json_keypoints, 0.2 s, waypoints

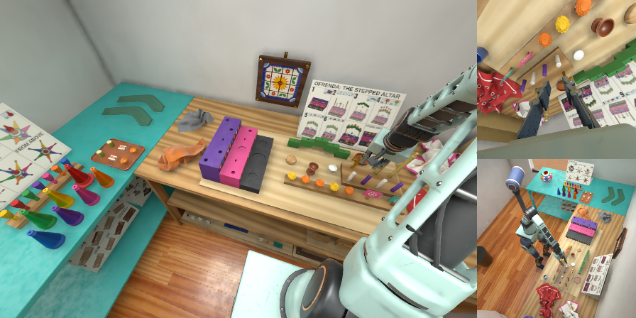R 545 -193 191, 35 -15 -93, 39 92 0, 32. Base. Camera -8 158 751, 59 19 -79, 30 -95 0
{"arm": {"points": [503.0, -175.6, 302.4, 534.9, -216.9, 191.4, 555.0, -169.4, 191.4]}, "base": [0.0, 0.0, 0.000]}

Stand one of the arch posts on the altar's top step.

{"arm": {"points": [519.4, -222.2, 288.3, 553.1, -265.4, 178.4, 574.0, -218.3, 178.4]}, "base": [0.0, -0.1, 0.000]}
